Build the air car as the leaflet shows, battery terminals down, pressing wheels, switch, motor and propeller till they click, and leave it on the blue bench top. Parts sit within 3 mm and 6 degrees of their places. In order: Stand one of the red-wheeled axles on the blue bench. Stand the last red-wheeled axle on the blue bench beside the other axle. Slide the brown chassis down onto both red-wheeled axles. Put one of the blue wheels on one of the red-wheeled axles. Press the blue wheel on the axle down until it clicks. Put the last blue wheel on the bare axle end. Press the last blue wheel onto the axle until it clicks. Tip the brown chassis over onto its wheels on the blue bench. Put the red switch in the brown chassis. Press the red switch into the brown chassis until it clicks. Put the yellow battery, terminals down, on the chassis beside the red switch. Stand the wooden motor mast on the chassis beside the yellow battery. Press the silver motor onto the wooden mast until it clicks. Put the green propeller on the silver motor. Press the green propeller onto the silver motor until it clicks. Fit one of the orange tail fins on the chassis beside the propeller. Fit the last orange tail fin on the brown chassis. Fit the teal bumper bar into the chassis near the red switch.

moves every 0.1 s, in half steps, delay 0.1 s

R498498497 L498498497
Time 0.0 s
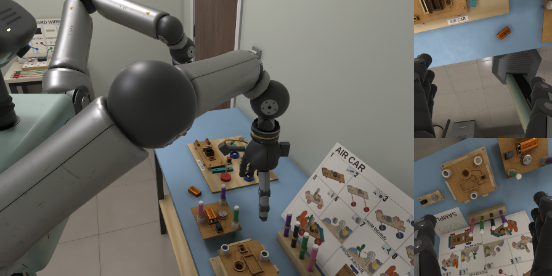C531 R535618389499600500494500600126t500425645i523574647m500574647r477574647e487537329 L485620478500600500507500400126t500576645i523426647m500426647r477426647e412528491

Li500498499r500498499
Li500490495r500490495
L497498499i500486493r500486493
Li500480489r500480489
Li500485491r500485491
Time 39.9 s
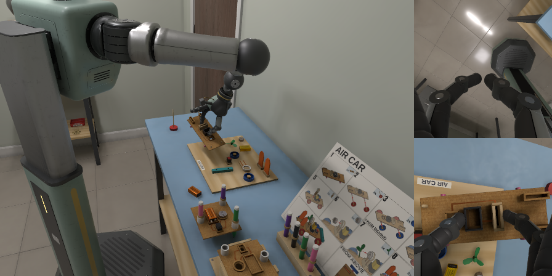C531 R505652527458590509449468580048t500467645i523598634m500533647r477602629e533559453 L362587622500600500580500440003t500511645i523399631m500491646r477399631e305494578

R465488561558470484500
R464486559557470480500
R464486559555472476500e495506478
R464486559554474470500e496508484
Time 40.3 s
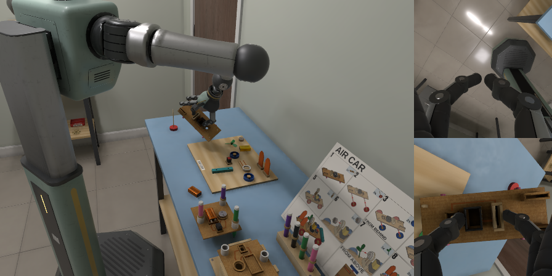C531 R498649541465586538428450548048t500467645i523598634m500533647r477602629e531560445 L363587623500600499580500440003t500511645i523399631m500491646r477399631e305494578

R466488558553474468500e497514490
R464488559553474464500e497522502
R464488559551478460500
R464488559548482459500
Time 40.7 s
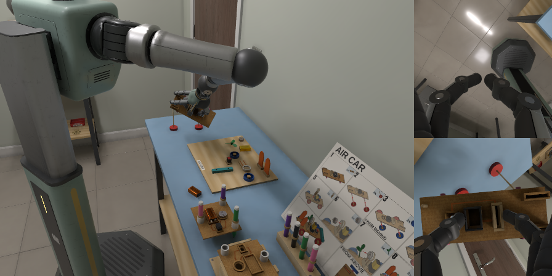C531 R490646555476574563410459513048t500467645i523598634m500533647r477602629e530563443 L362587623500600500580500440003t500511645i523399631m500491646r477399631e305494578

R466490558546482456500
R469492551541486459500
R473494542535490464500
R482496529525494475500
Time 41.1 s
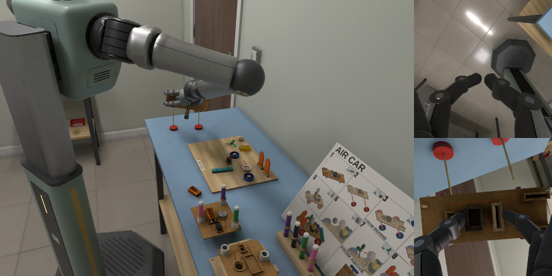C531 R484644567487556582401488493048t500467645i523598634m500533647r477602629e530571448 L362587623500600499580500440003t500511645i523399631m500491646r477399631e305494578

R488498516515496485500
R492500507507498492500
hold
hold
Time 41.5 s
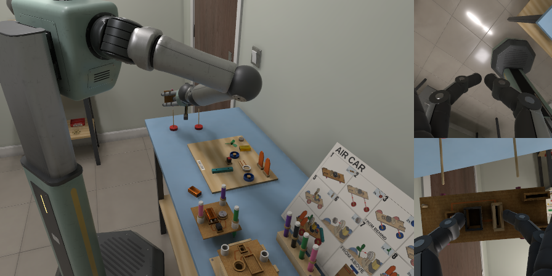C531 R482643571490549587401500489048t500467645i523598634m500533647r477602629e529577451 L362587623500600499580500440003t500511645i523399631m500491646r477399631e305494578

hold
R500504496503498501500e501498502
R502508495507496501500
R502510495508496502500
R501510493505496502500
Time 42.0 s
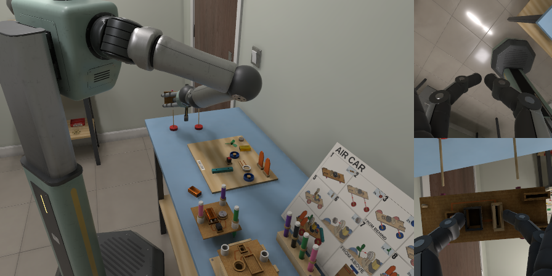C531 R482644571489547588401500488048t500467645i523598634m500533647r477602629e529577451 L362587623500600499580500440003t500511645i523399631m500491646r477399631e305494578

R499506494
R501502497503500501500
hold
R499498498
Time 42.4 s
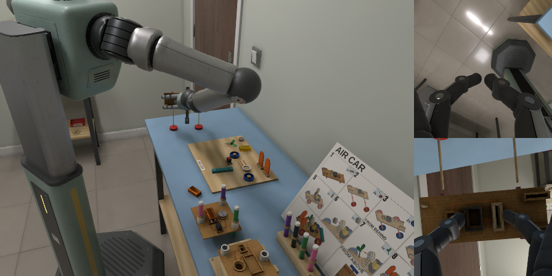C531 R482646570487544589401499486048t500467645i523598634m500533647r477602629e529578450 L362587623500600500580500440003t500511645i523399631m500491646r477399631e305494578

hold
hold
R497500499
R496504497497498499500
R496508497
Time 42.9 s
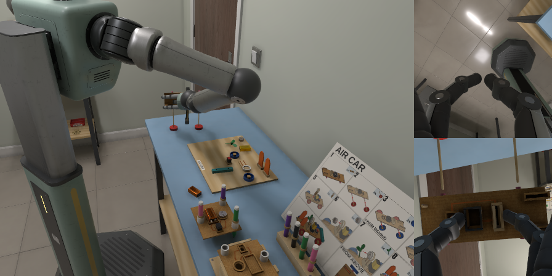C531 R482646570487544589401499486048t500467645i523598634m500533647r477602629e529578451 L362587623500600499580500440003t500511645i523399631m500491646r477399631e305494578

R499510498
R497510499
R499508498
R499508498
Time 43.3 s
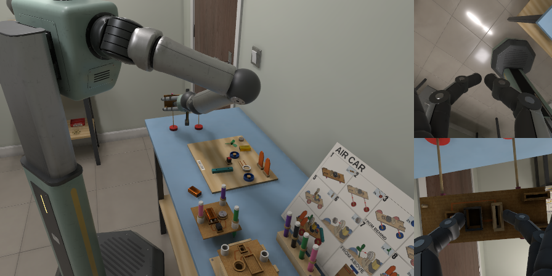C531 R482648570487545588401499485048t500467645i523598634m500533647r477602629e529579451 L362587623500600499580500440003t500511645i523399631m500491646r477399631e305494578

R499508498
R499506498
R499504498
hold
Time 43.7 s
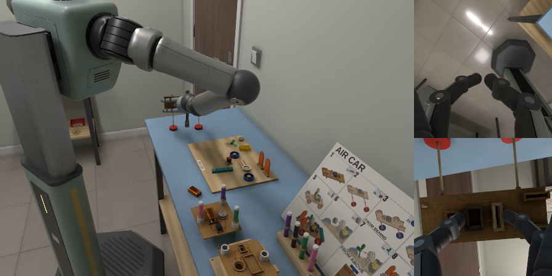C531 R482650570487545588401499485048t500467645i523598634m500533647r477602629e528580452 L362587623500600499580500440003t500511645i523399631m500491646r477399631e305494578

hold
hold
R501510497
R501522497
R498540497
